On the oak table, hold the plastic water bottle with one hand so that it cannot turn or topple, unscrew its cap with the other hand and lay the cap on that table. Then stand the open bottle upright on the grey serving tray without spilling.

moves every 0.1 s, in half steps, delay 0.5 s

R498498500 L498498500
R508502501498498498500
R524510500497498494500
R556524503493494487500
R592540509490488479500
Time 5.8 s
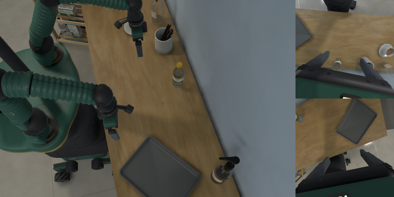C564 R451753344500600500509500400110e376661343 L473758447500600500491500600110e397670444

R615552517491486473500
R620554524491484471500
R615554533493482471500
R610554543495480469500
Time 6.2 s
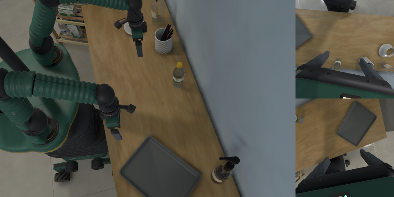C564 R455755344503600498510498401110e378661344 L473758447500600500491500600110e398670444

R605556554499478470500
R598558564501476470500
R592560571505476470500
R585560580507474471500
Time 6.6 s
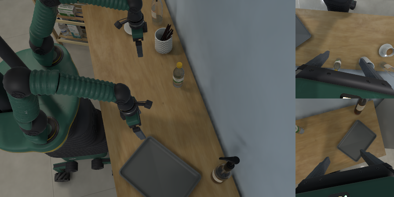C564 R479766347520598493520488403110e393664347 L474759447500600500491500600110e398670444

R574560589509474471500
R563560598513474471500
R550560605517474471500
R539560612519474474500
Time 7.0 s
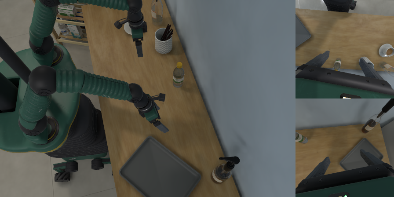C564 R501779359540592497532483407110e408671351 L473758447500600500491500600110e397670444

R525560615522472476500
R513558618526472476484
R498554620528474479500
R486552621530474479500
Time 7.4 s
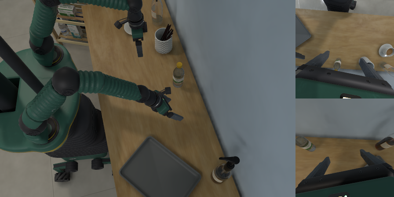C564 R517793378556582512545482413110e421682356 L473758447500600500491500600110e397670444

R470548622534474481500 L496496500
R454544618538474482500
R453532596536480485500
R462518563525486490500
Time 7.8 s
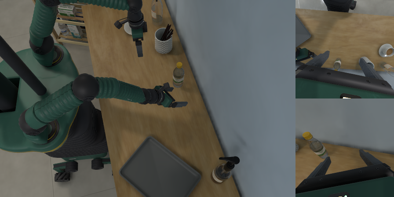C564 R522806403564568535559486420097e433696357 L474759447500600500491500600110e397670444

R477506532515492495500
R487500513
hold
R498496500
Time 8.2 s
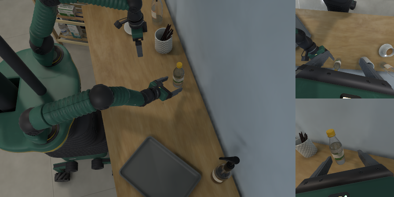C564 R515817428563549561571496430094e442714357 L473758447500600500491500600110e397670444

hold
hold
hold
R496494498
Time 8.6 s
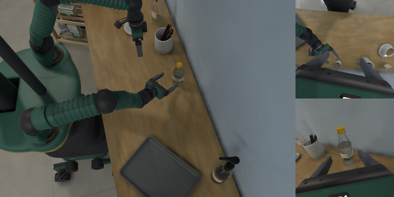C564 R511819434561541567574500433094e444723356 L473758447500600500491500600110e397670444

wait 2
R500498500500498500495
R507506507
R519518516500500500495
R532530527
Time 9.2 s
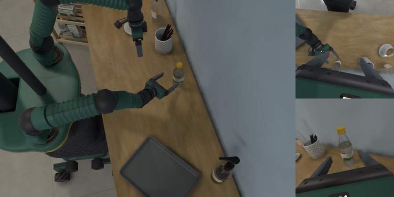C564 R511819434561541568574500433094e444723356 L473758447500600500491500600110e397670444

R543536536500500498495
R546536541
R544532544
R536524540
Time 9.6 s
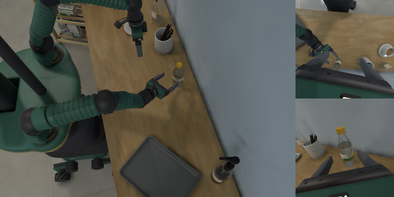C564 R513820435560541568575500434084e445724356 L473758447500600500491500600110e397670444

R529518533500502500495
R520510524
R513506515500502500495
hold
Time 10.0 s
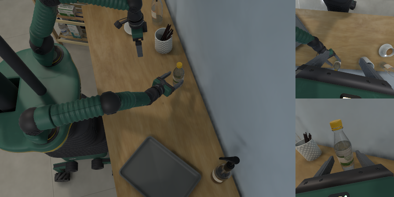C564 R522828443560541568575500434079e445737361 L473758447500600500491500600110e397670444

R500498500500500500495
R498496498
R498496498500500500495
hold
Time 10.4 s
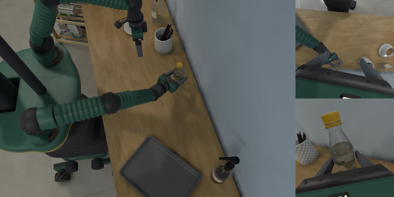C564 R528832450561541568575500433069e443749366 L473758447500600500491500600110e397670444

R498494498502500500495
hold
R498496498500500500495
hold
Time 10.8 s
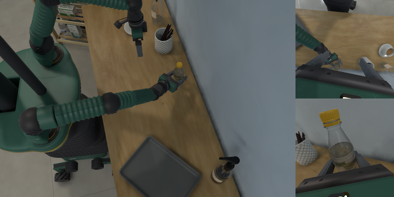C564 R529833450561541568575500433063e442751367 L473758447500600500491500600110e397670444

R496496500500500498495
hold
R498496498500500500505
hold
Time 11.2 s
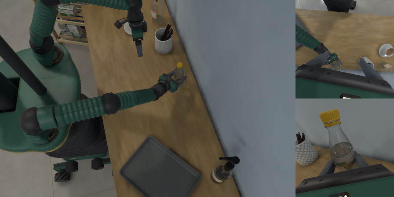C564 R529833450560541568575501433059e442751367 L473758447500600500491500600110e397670444

R498496498500500500505
hold
hold
R496488498 L505500494500512500460
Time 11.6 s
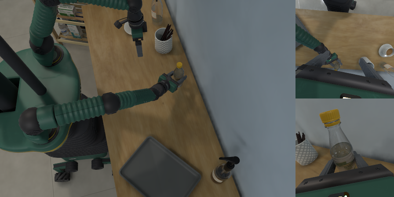C564 R529833450561541568575500433057e442751367 L473758447500600500491500600110e397670444

R494478497 L509504489500526500460
R487468493 L514506483500548500460
R473466483 L520508478500570498468
R458470474 L527514470500580498500
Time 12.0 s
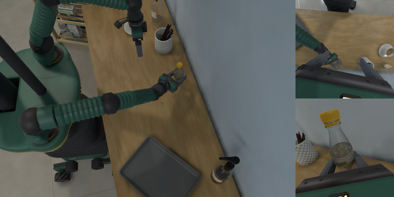C564 R529833450561541568575500434057e442751367 L473758447500600500491500600110e397670444

R449478467 L532518465500580500500
R445486463502502500500 L536522463500580500500
R443492462 L538526463500582498500
R443496464 L535530465500582498500
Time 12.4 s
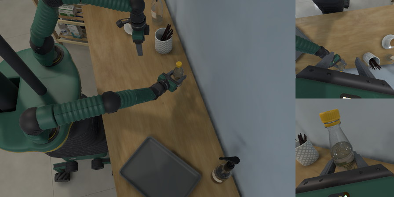C564 R527829449561541568575500433057e443747366 L476760445499600500517500599070e399671444

R447496467 L533532465500580498500
R453498471 L531536467500580498500
R456502474 L529540471500582498500
R464506476 L524542476500582498500
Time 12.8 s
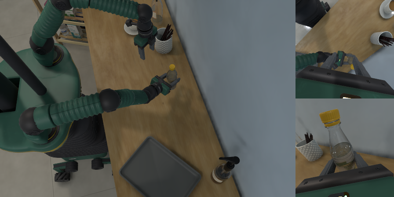C564 R517826442561541567574501433057e445735363 L484765438499600500570501572060e407676444

R472510481 L518542480500580498500
R479514488 L513540485500580500500
R486516495 L507538491500582500500
R492512497 L503536494498582498500
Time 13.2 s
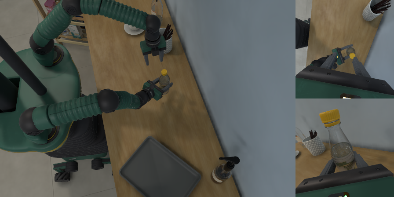C564 R507827435561541567574500433057e445729360 L492773431499600500598501520060e416684444

R496506500 L498532498498580498500
R496502500 L498524500500580498500
L496518500500578500500
L498512498500560500500
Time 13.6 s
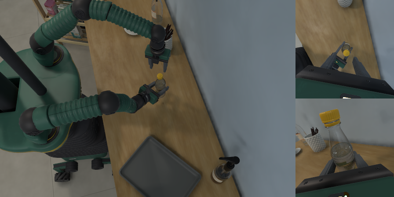C564 R502830432561541568574501433057e445730358 L496782427499600501592501461060e422692445

L498508500500536500500
R498494500 L496504498500518498500
hold
hold
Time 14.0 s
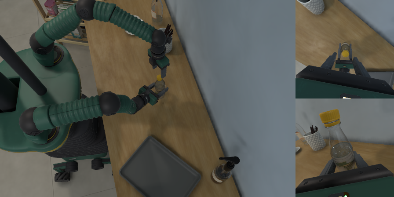C564 R501833432561541568574500433057e445732358 L496789427500600500554500416060e424695448

hold
hold
hold
L496494500
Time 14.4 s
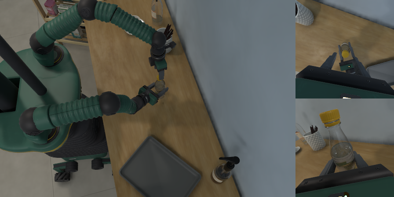C564 R501833432561541568574501433057e445732358 L496792427500600500532500405060e425697450

R496494500 L494492499
hold
hold
hold
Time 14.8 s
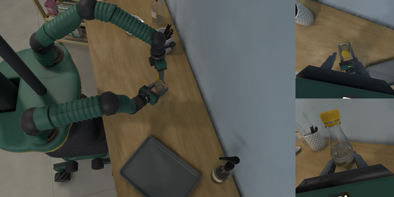C564 R501833432561541568574501433057e445732358 L496791427500600500532500405060e425697450

L498514498
L498530498
L498538498
L500536498
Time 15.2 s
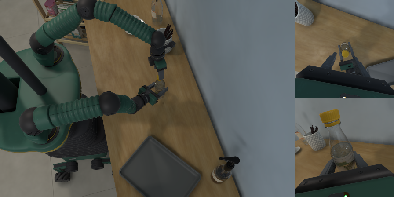C564 R501833432561541568574501433057e445732358 L496791427500600500532500405060e425696450

L498528498
L498518498
L496508498
hold
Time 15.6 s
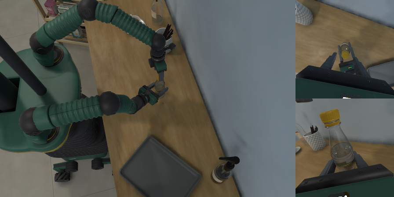C564 R501833432561541568574501433057e445732358 L496795427500600500532500405060e426698450

L498496500
L498496500500500500460
L498496500500500500460
L496496500500500500460
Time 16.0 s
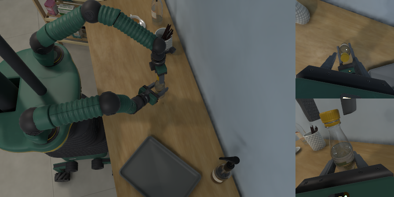C564 R501833432561541568574501433057e445732358 L496802426500600500532500405060e428701450

L496496500500500500460
hold
hold
L498496500500498500500
